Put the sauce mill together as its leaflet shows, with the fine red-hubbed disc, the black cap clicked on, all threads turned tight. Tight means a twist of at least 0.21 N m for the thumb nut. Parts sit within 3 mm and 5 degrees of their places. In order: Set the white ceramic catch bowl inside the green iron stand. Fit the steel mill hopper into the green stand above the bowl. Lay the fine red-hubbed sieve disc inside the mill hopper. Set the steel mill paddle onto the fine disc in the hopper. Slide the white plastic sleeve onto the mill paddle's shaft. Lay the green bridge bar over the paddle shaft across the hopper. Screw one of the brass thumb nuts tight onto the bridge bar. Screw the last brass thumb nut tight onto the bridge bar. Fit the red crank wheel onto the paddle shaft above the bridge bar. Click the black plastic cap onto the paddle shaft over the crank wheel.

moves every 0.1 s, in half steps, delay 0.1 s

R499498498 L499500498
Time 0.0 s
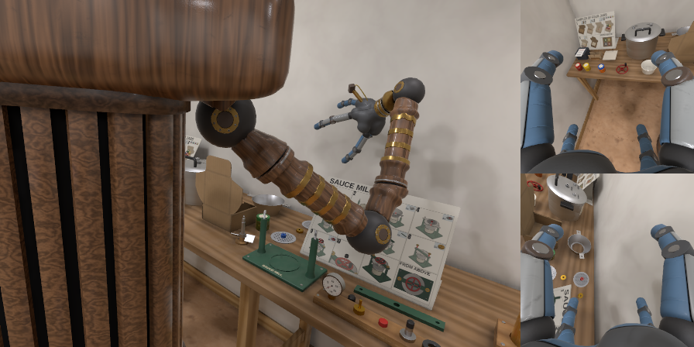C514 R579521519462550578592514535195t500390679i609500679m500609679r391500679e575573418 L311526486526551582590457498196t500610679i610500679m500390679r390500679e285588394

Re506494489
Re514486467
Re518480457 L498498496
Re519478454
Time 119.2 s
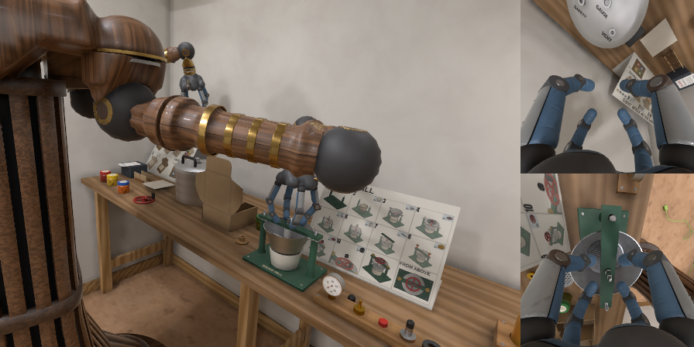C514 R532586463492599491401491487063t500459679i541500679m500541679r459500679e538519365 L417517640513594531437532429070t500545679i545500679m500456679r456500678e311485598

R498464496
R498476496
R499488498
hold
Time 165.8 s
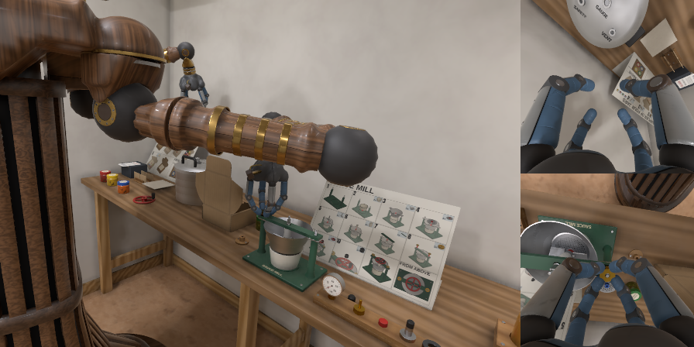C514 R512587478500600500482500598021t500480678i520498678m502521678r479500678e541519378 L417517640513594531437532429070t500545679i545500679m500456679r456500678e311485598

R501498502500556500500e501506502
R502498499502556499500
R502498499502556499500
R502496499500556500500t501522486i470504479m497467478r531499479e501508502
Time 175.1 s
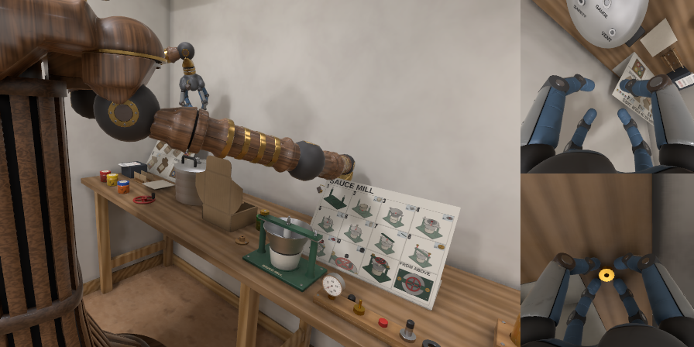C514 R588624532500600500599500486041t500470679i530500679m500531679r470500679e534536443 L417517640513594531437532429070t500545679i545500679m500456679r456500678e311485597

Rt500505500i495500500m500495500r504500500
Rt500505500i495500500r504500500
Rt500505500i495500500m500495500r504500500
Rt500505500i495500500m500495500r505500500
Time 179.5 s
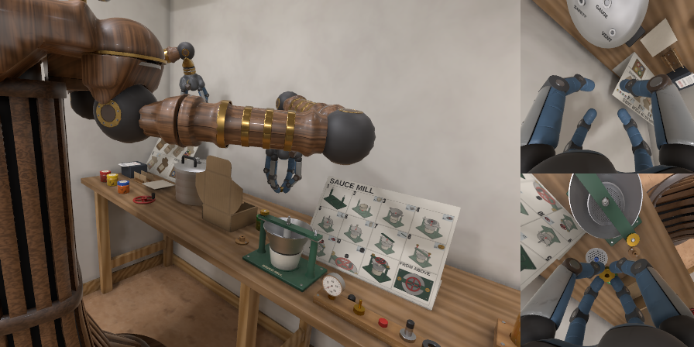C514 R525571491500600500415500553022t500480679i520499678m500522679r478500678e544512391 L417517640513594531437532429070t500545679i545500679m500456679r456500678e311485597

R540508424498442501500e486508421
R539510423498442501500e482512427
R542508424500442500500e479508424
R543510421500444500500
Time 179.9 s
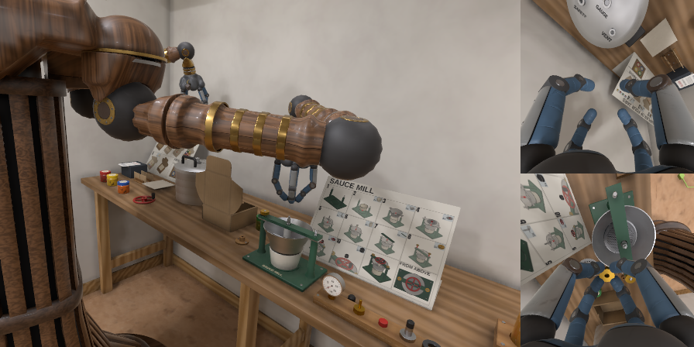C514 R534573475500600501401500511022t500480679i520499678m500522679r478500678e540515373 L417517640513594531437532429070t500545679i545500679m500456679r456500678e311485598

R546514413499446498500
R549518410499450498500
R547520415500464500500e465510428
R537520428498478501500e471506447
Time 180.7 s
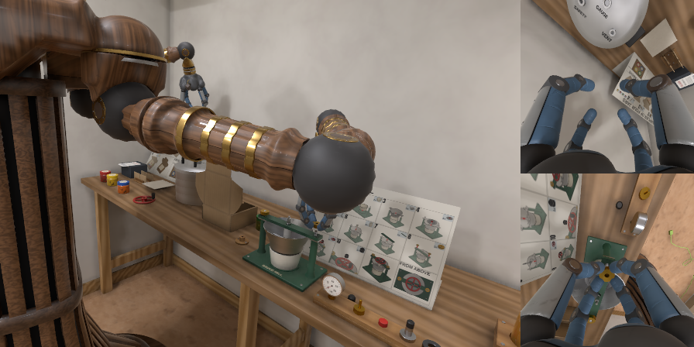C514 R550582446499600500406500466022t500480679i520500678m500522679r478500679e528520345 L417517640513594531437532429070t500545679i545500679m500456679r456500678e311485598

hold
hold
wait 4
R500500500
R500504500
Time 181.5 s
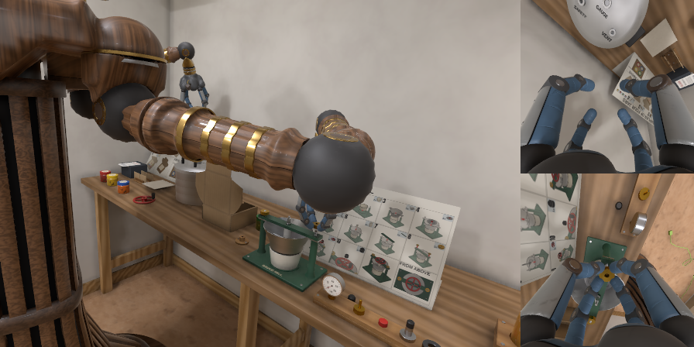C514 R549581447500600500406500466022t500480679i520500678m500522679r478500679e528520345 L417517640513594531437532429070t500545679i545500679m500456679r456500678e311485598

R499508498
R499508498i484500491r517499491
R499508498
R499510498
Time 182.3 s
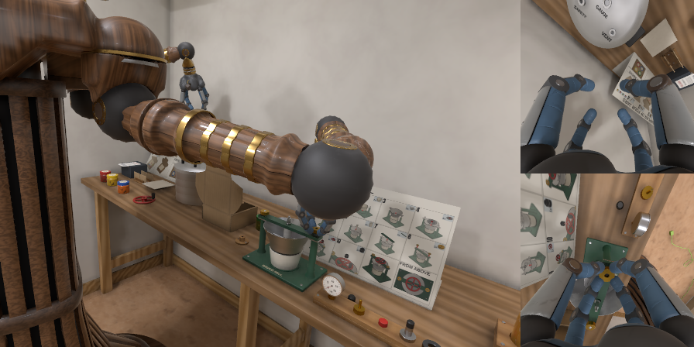C514 R550586447500600500406500466022t500480679i519500678m500522679r478500679e527523345 L417517640513594531437532429070t500545679i545500679m500456679r456500678e311485598

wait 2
R499498498500500500500
hold
R499500498
hold
R499500498500502500500t499511495i485499492m499484492
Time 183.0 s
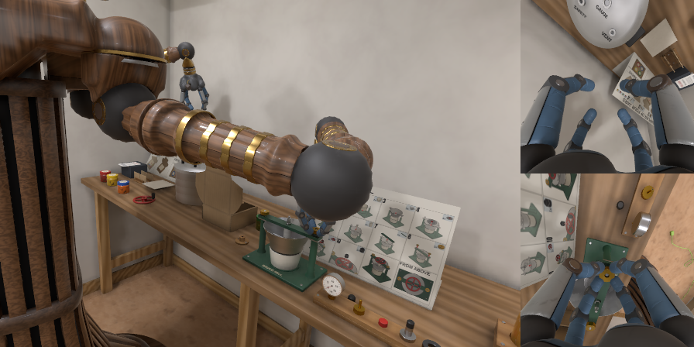C514 R550586447500600500406500466022t500480679i520500678m500521679r478500679e527523345 L417517640513594531437532429070t500545679i545500679m500456679r456500678e311485598

R499502498500520500500t499509495i487499493m499486493r515499492
R498502496500542500500i488499494m499487494r513499493
R498504496500566500500t499508496i490500495m499489495r512499494
R499504498500586500500t499507496i491500495m499490495r511499494e501514506
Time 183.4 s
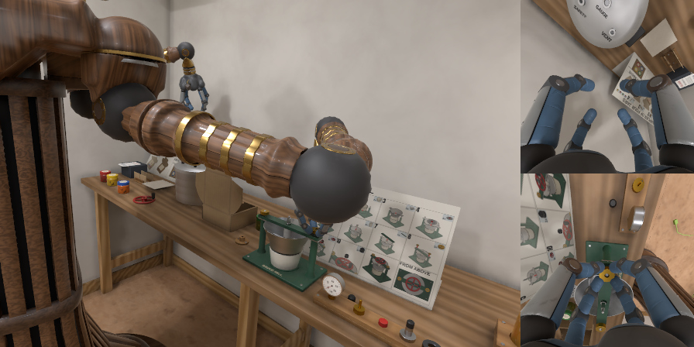C514 R550586447500600500401500488022t500479679i520499678m500521679r478500679e527524345 L417517640513594531437532429070t500545679i545500679m500456679r456500678e311485598

R499502498500594500500i490500495
R499504498500596500500t499508496m499489494r512499494e501516506
R499502498500596500500t499509496i488500494m499487494r513499494
R501502497500596500500t499510495i486500492m499485492r515499492e501516506
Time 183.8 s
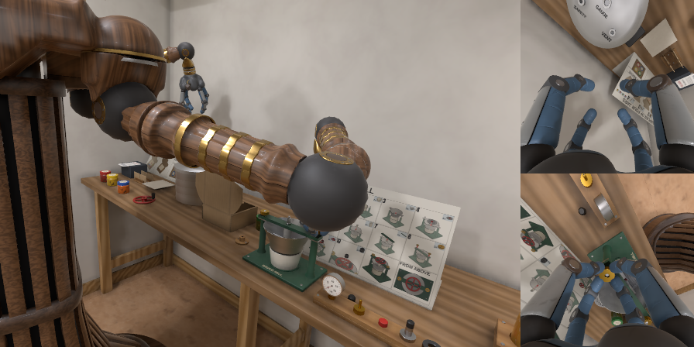C514 R549586447500600500422500563022t500480678i520499678m500522678r478500678e527528345 L417517640513594531437532429070t500545679i545500679m500456679r456500678e311485598

R501502497500596500500i485500492
R501502497500596500500i486500492m498485492e501514506
R501502497500596500500i486500493r514498493
R501502497500596500500
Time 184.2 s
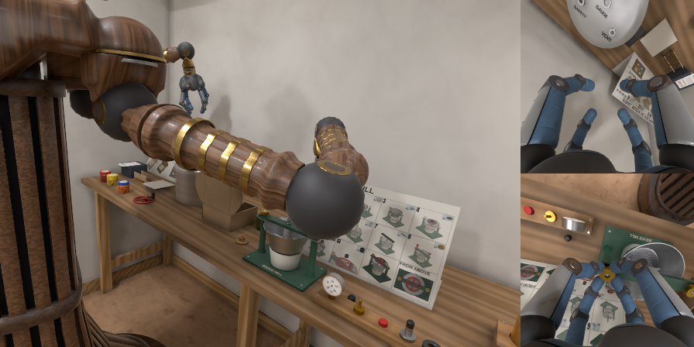C514 R549586447500600500475500597022t500480678i520499678m500522678r478500678e526530346 L417517640513594531437532429070t500545679i545500679m500456679r456500678e311485598

R501502497500596500500e500516504
R501502497500596500500
R501502497500596500500
R503502497500596500500
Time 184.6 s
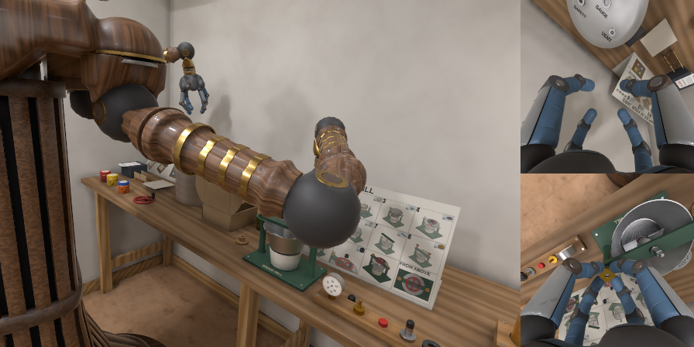C514 R549586447500600500546500589022t500480678i520499678m500522678r478500678e526534347 L417517640513594531437532429070t500545679i545500679m500456679r456500678e311485598

R502502495500596500500e498516505
R500502496500596500500
R500502496500596500500m497486493
R502502495500596500500
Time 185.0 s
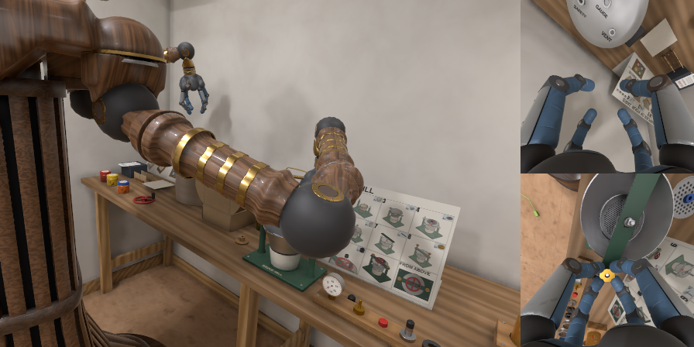C514 R549586447500600501594500535022t500480678i520499679m501522678r478500678e525539348 L417517640513594531437532429070t500545679i545500679m500456679r456500678e311485598

R502502495498596501500e499522512
R500504496498596501500
R500504496499596498500e496524511
R499502494499596498500
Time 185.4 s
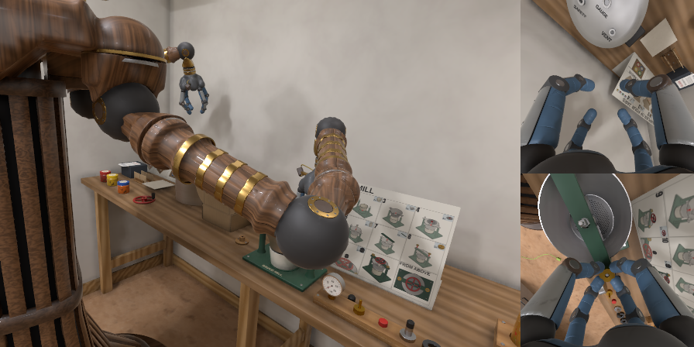C514 R549586447500600500593501463022t500479679i520499679m500521678r478500678e525544350 L417517640513594531437532429070t500545679i545500679m500456679r456500678e311485598

R499502494500596500500e497524512
R499502494500596500500
R499504494498594501500t500509496i487501493m497488494r512498494
R500504496498574501500t500504498i494501497m499495497r505499497e501508506
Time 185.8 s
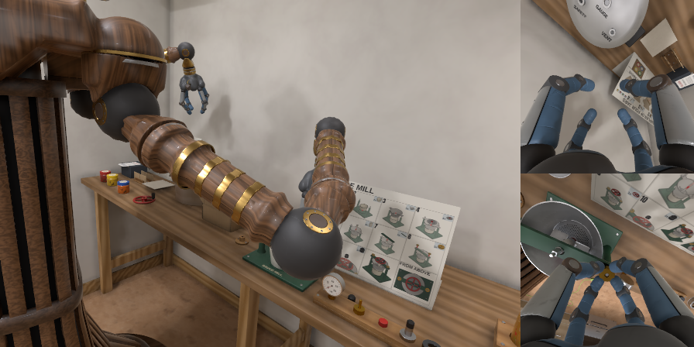C514 R550586447500600501545501411022t500479679i520499679m500521678r478499678e523550351 L417517640513594531437532429070t500545679i545500679m500456679r456500678e311485598

R498502496500546500500t500500499i500501500m500501500r500501500e506478493
R498502496500516500500t500499500i501500500m500501500r499501500e509460485
R498502496500492500500t500499500i502500500m500502500r499500500e512446483
R500502496500460500500t500498500i502500500m500502500r498500500e509454487
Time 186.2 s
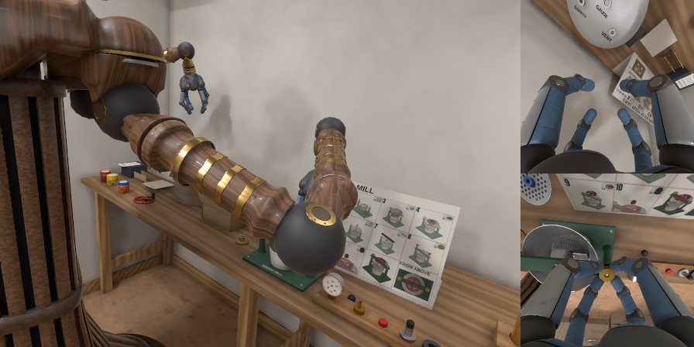C514 R550586447500600500519500402025t500477679i522499679m501522678r477500678e524547350 L417517640513594531437532429070t500545679i545500679m500456679r456500678e311485598

R498500496500428500500t500497500i504500500m500504500r496500500
R498500496500412500500t500492499i509501500m500508500r491500500e505472491
R498498496500408500500t500491499
R499498498500406500500t500495500r496501501
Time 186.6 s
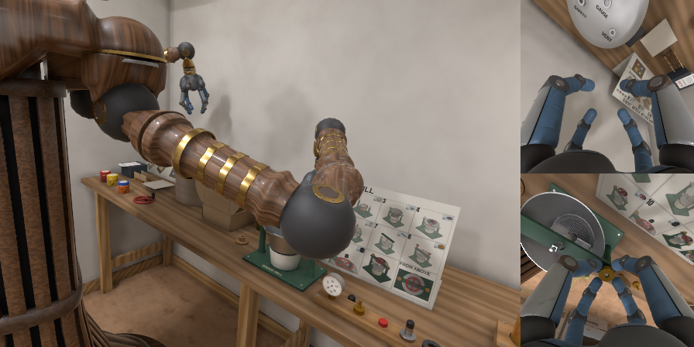C514 R550587447500600500568500427036t500471679i528499679m500527678r471499678e525539348 L417517640513594531437532429070t500545679i545500679m500456679r456500678e311485598

R500498500500408500500e505480498
R499498498500408500500
R499498498501408502500t500501500m500501501e504484498
R499500498501408502500
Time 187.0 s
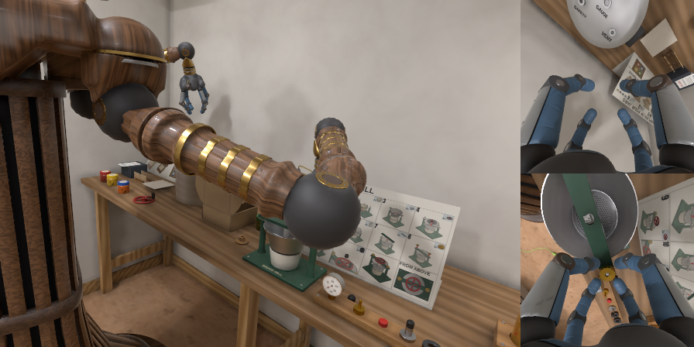C514 R550587447500600500599500490043t500468679i532500679m500531678r469500679e526534347 L417517640513594531437532429070t500545679i545500679m500456679r456500678e311485598

R499500498502408499500e503478497
R497498499502408499500
R499496498500408500500
R499498498500408500500
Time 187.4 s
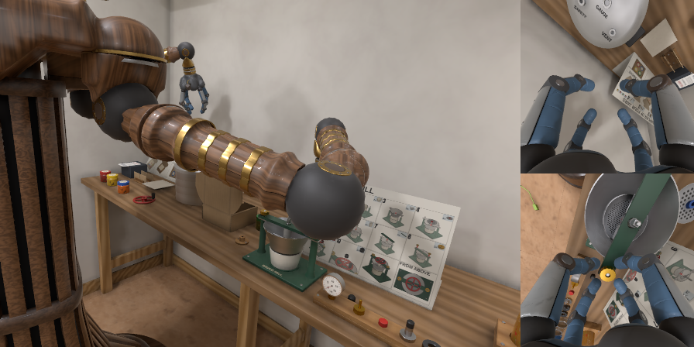C514 R550586447500600500582500557044t500469679i532500679m500532679r469500679e526530346 L417517640513594531437532429070t500545679i545500679m500456679r456500678e311485598

R499500498500408500500e504482498
R497500499500408500500
R499498498500408500500
R499498498500408500500e503488503
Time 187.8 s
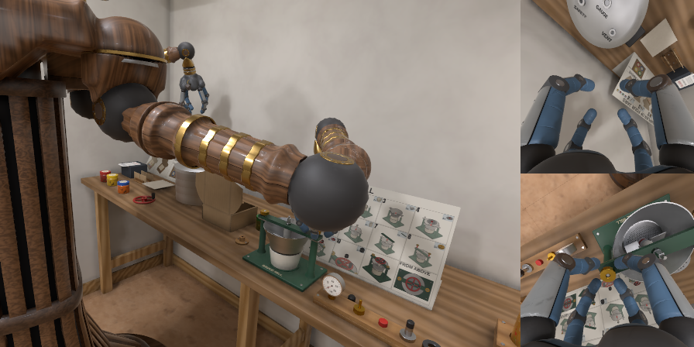C514 R550587447500600500524500597044t500469679i532500679m501532679r469500679e527527345 L417517640513594531437532429070t500545679i545500679m500456679r456500678e311485598

R499498498500408500500
R499498498502408499500e503484501
R499500498502408499500
R498498496500408500500
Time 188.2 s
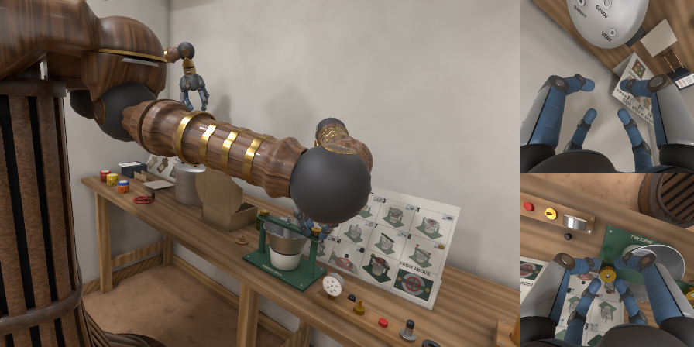C514 R550586447500600500455500589044t500469679i532500679m500532679r469500679e527524345 L417517640513594531437532429070t500545679i545500679m500456679r456500678e311485598

R497498499500408500500e504488505
R497498499500408500500
R499498498500408500500
R499498498502408499500e502486499
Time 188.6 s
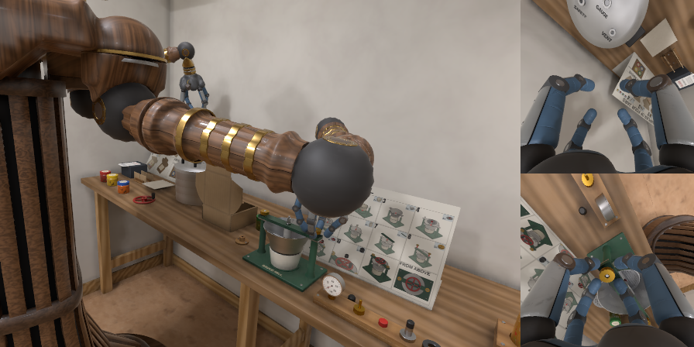C514 R550586447499600500407499538044t500469679i532500679m500532679r469500679e527521345 L417517640513594531437532429070t500545679i545500679m500456679r456500678e311485598

R499500498502408499500
R499498498500408500500
R499498498500408500500e503490501
R499498498502408499500
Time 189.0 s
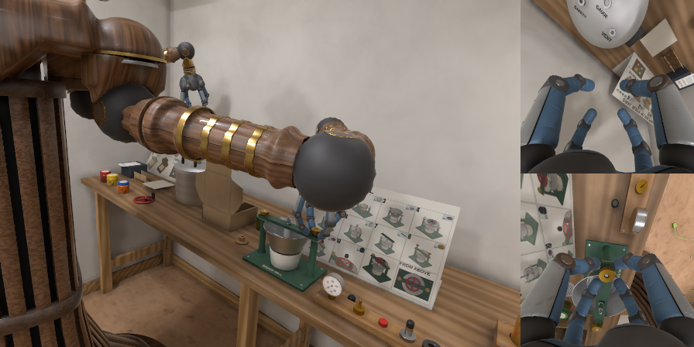C514 R550586447499600500405499468044t500469679i532500679m500532679r469500679e528519345 L417517640513594531437532429070t500545679i545500679m500456679r456500678e311485598

R497498499502408499500
R497500499500410500500t500502500i498500500m500497500r503500500e503492501
R499500498500426500500t500508500i492500500m500491500r506500500
R499498498500446500500t500511500i489500500m500489500
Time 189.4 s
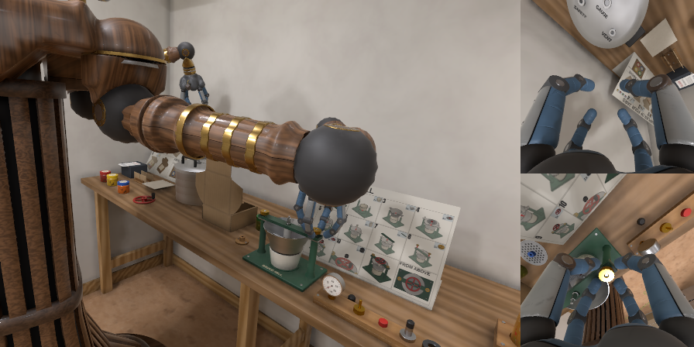C514 R550586447500600500447500415041t500470679i531500679m501531679r470500679e528517345 L417517640513594531437532429070t500545679i545500679m500456679r456500678e311485598

R499498498500470500500t500505500i494500500m500494500r506500500
Rt500504500i494500499m500495499r506500499
Rt500503498i496500497m500495497r505500497
Rt500507496i491500495m500490494r510500494
R498500496502502499500t500509495i490500494m500488493r512500493
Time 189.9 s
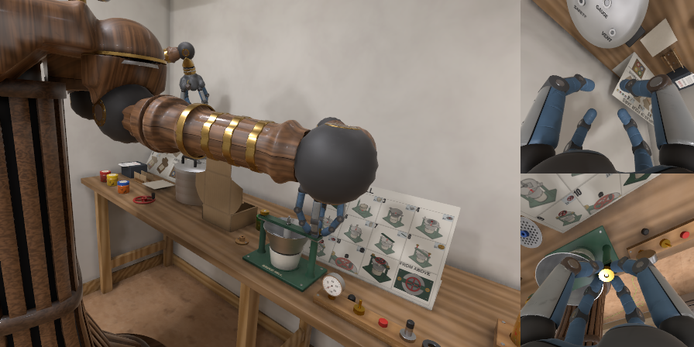C514 R550586447500600500464500407026t500477679i522500679m500523679r476500679e528517345 L417517640513594531437532429070t500545679i545500679m500456679r456500678e312485598

R498498496502520499500
R499496498500544500500e503498507
R499496498500566500500t500510495i489501495m499487494r513499494
R499496498500582500500t500511494i487502493m498485492r515498492
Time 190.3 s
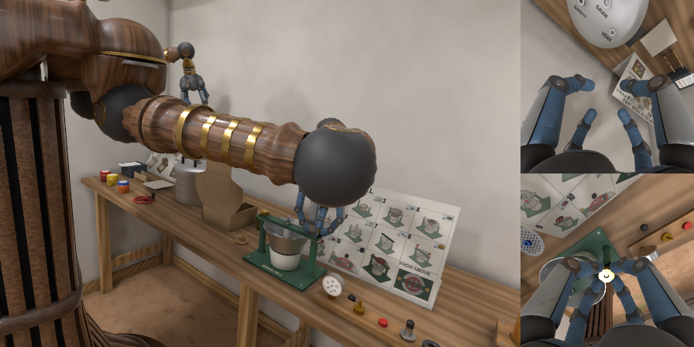C514 R550587447500600500449500414023t500478678i521499677m501521678r477501678e528517344 L417517640513594531437532429070t500545679i545500679m500456679r456500678e311485598

R499496498500590500500i486502493e503504507
R499498498498592501500
R499496498500592500500r515497492
R499496498500592500500e502508504
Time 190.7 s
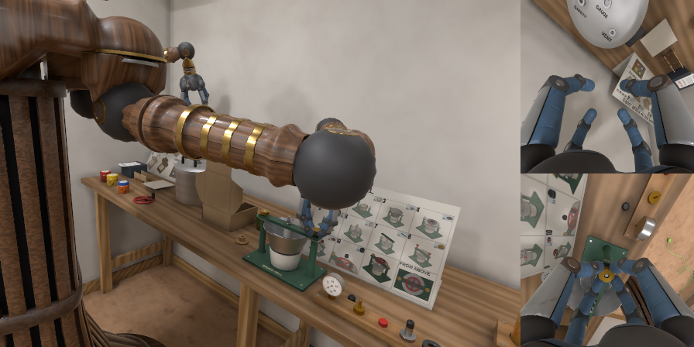C514 R549587447499600500407500464023t500478678i520499677m501521678r477501678e528519345 L417517640513594531437532429070t500545679i545500679m500456679r456500678e311485598

R501496497500592500500
R501496497500592500500
R501496497500592500500e502504504
R501496497497592499500
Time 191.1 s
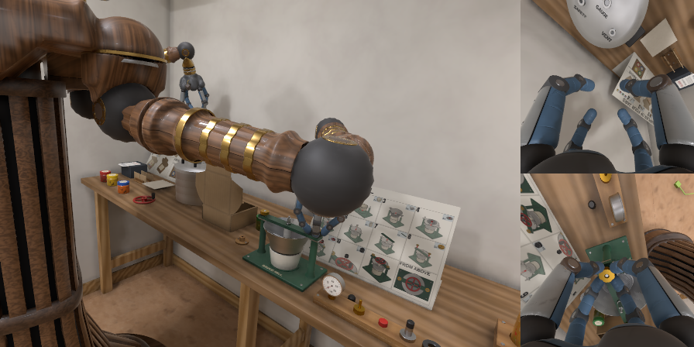C514 R549587447500600501406499533023t500479678i520500677m501521678r477501678e527522344 L417517640513594531437532429070t500545679i545500679m500456679r456500678e311485598

R501496497497592499500
R501496497500592500500
R501496497502592499500e500512504
R500498496500592500500
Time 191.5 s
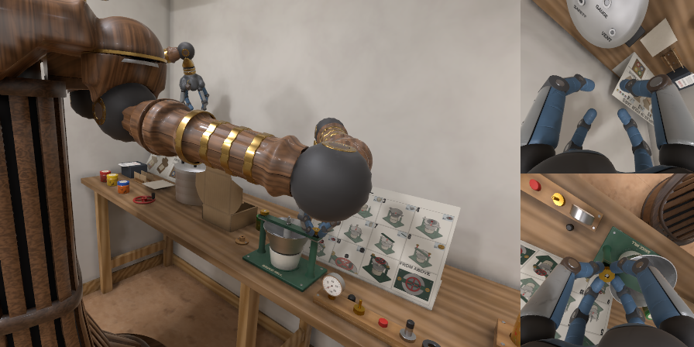C514 R549587447500600500450500587023t500479678i521500678m501521678r478501678e527524345 L417517640513594531437532429070t500545679i545500679m500456679r456500678e311485598

R500498496500592500500e502506504
R501496497500592500500m497483491r514496492
R500496496500592500500
R502498495500592500500
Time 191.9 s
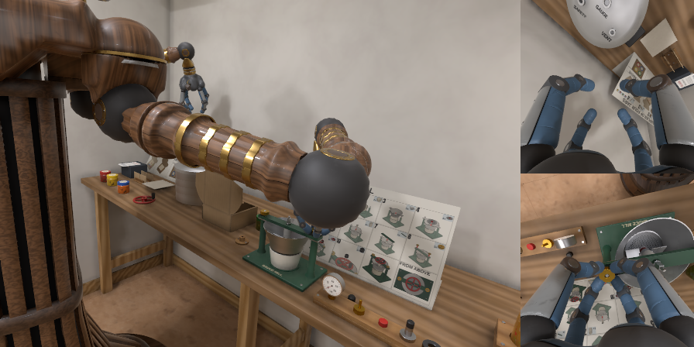C514 R549587447500600500519500598023t500479678i521500678m501521678r478501678e527526345 L417517640513594531437532429070t500545679i545500679m500456679r456500678e311485598

R500498496498592501500e502512510
R500496496498592501500
R500498496500592500500e500510504
R500498496499592498500
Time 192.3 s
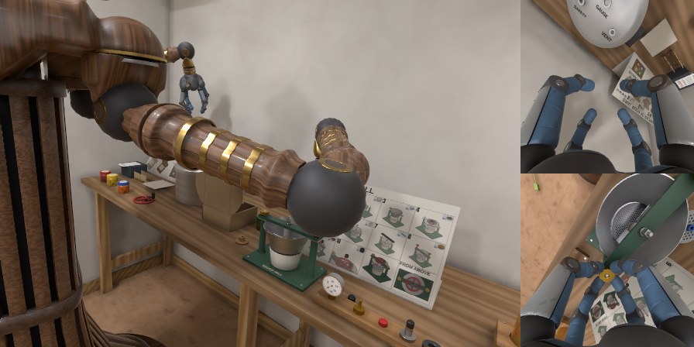C514 R549587447499600500578500562023t500479678i521500678m501521678r478501677e527530346 L417517640513594531437532429070t500545679i545500679m500456679r456500678e311485598

R499496494499592498500
R499496494500592500500e500514504
R500498496500592500500
R499498494498592501500
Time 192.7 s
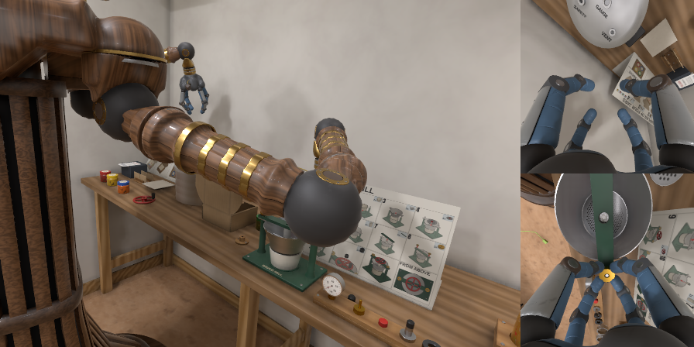C514 R550587447500600501600500496023t500478678i521499678m501521678r478500677e526533346 L417517640513594531437532429070t500545679i545500679m500456679r456500678e311485598

R498496495498592501500i486502492m497485492r513497493e500520509
R498498496500592500500e499516507
R498498496500592500500
R498496495500594500500e499518507
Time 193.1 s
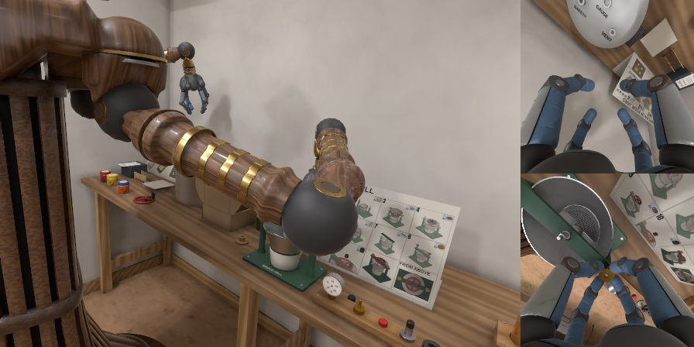C514 R550587447500600500573500432023t500478678i520499677m501520678r478500677e525538347 L417517640513594531437532429070t500545679i545500679m500456679r456500678e311485598

R498498496500586500500t500508496i491501495m498490495r509499496e501510506
R498498496500560500500t500502499i498500499m500498499r502500499e505484502
R497496497500530500500t500499500i501500500m500501500r499500500e509460496
R497498497500502500500t500499500i502500500m500502500e510448493
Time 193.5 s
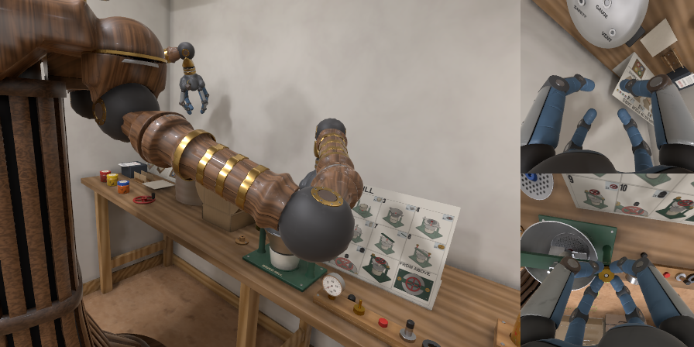C514 R550587447500600501521501402024t500477678i521499677m501521678r477500678e525539347 L417517640513594531437532429070t500545679i545500679m500456679r456500678e311485598

R499498498500476500500t500499500i502501500m500502500r498500500e509450496
R499498498500442500500t500498500i502501500m500503500r498500500e507460497
R499498498500416500500t500494499i506501500m500507500r493500500
R497498497500408500500t500493499i507501500m499507500r493501500
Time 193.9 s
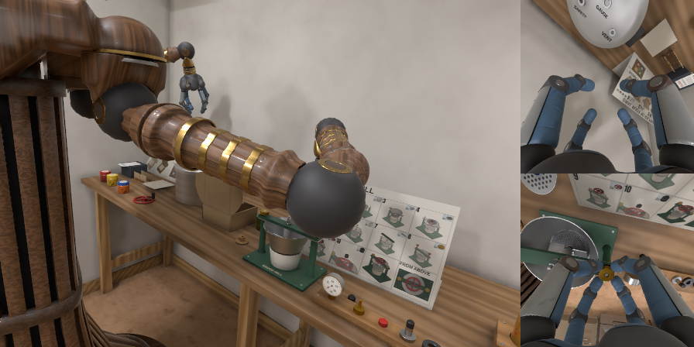C514 R550587447500600500538500407029t500475679i524499678m501523678r475499678e527528345 L417517640513594531437532429070t500545679i545500679m500456679r456500678e311485598

R499498498500408500500t500495500i506501501m499506501r495500501e503488503
R499500498500408500500m499504501
R499498498501408502500t500500501e503486503
R499498498501408502500
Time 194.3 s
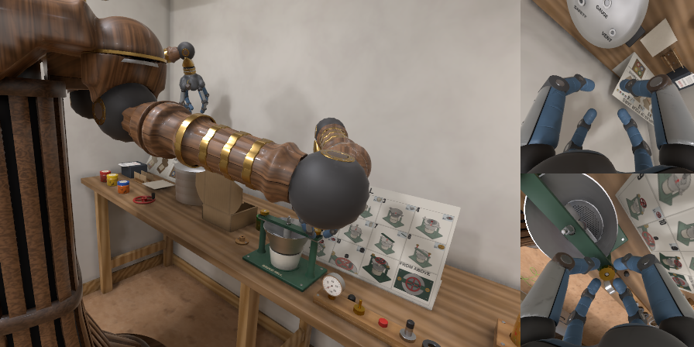C514 R550587447500600500589500455042t500468679i530500678m500530679r469500679e527526345 L417517640513594531437532429070t500545679i545500679m500456679r456500678e311485598

R499498498502408499500e503484501
R497500499502408499500
R499498498500408500500
R499498498500408500500e503488503
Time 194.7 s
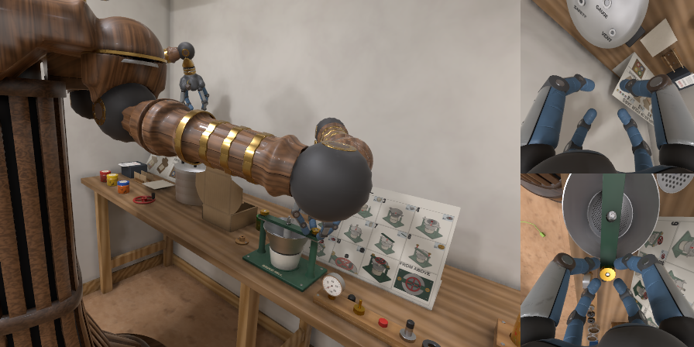C514 R550587447500600500597500524043t500468679i531500679m500531679r469500679e527523345 L417517640513594531437532429070t500545679i545500679m500456679r456500678e311485598

R499498498500408500500
R499498498500408500500e503488503
R499498498500408500500
R499498498500408500500e503488503
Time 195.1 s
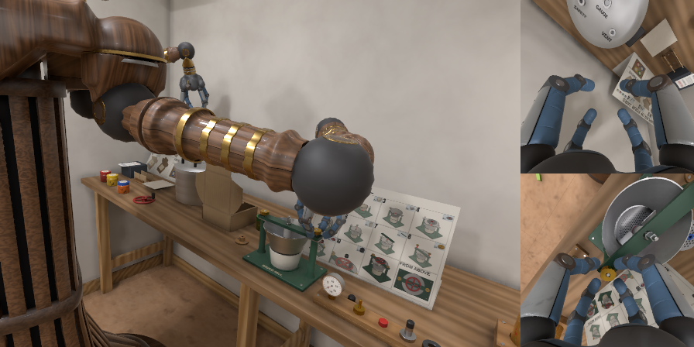C514 R550586447500600500550500587043t500468679i531500679m500531679r469500679e527520345 L417517640513594531437532429070t500545679i545500679m500456679r456500678e311485598

R497500499500408500500
R497500499502408499500
R499498498502408499500e502490505
R499498498499408498500
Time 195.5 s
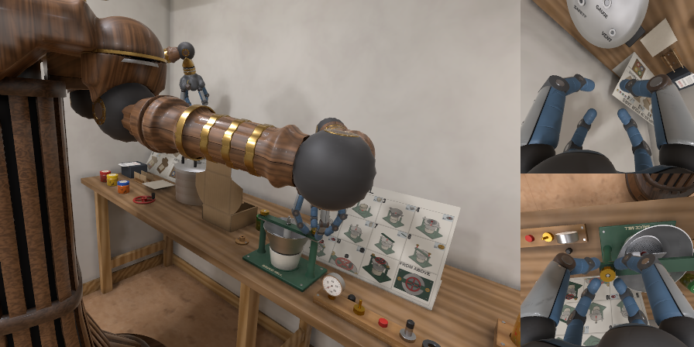C514 R550587447499600500490500599043t500468679i531500679m500531679r469500679e527519344 L417517640513594531437532429070t500545679i545500679m500456679r456500678e311485598

R499498498499408498500
R497498499500408500500e503490501
R499498498500408500500
R499498498500408500500
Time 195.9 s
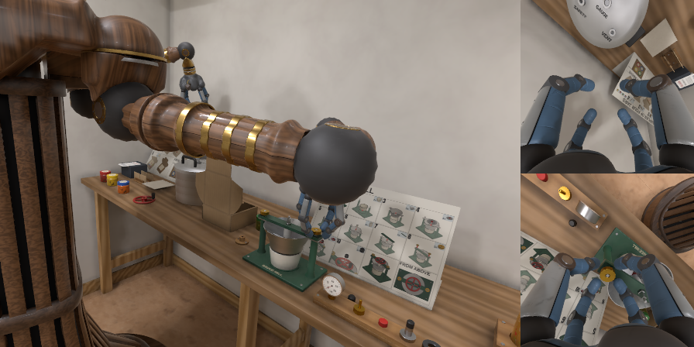C514 R550586447500600500427500569043t500468679i531500679m500531679r469500679e528516345 L417517640513594531437532429070t500545679i545500679m500456679r456500678e311485598

R499498498500408500500e502496505
R497498499502408499500
R497500499502408499500e503490501
R498500496500408500500
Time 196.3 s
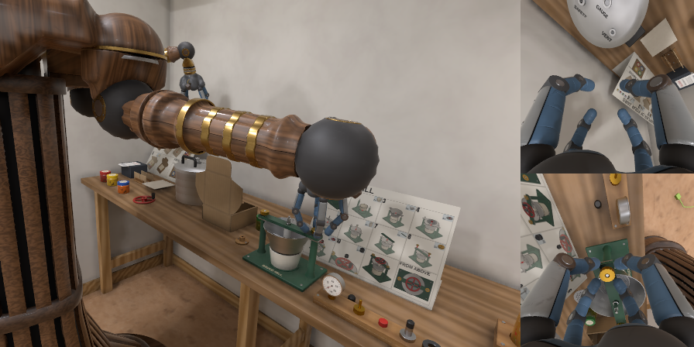C514 R550586447500600500400500504043t500468679i531500679m500531679r469500679e528515344 L417516640513594531437532429070t500545679i545500679m500456679r456500678e311484598

R499496498500408500500
R499496498500408500500e502494505
R499500498500408500500
R499500498500416500500t500506500i495500500m500495500r505500500e503494503
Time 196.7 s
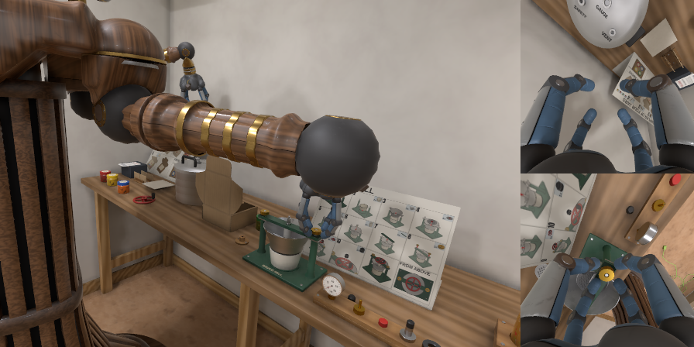C514 R550586447500600500422500438043t500468679i531500679m500531679r469500679e528513345 L417516640513594531437532429070t500545679i545500679m500456679r456500678e311485598

R497502499500434500500t500511500i490500500m500489500r511500500
R499496498502458499500t500504498i495500498m500495498r505500498
R499496498502482499500t500502500i499500500m500498500r502500500
Rt500501500i496500500m500496500r501501500
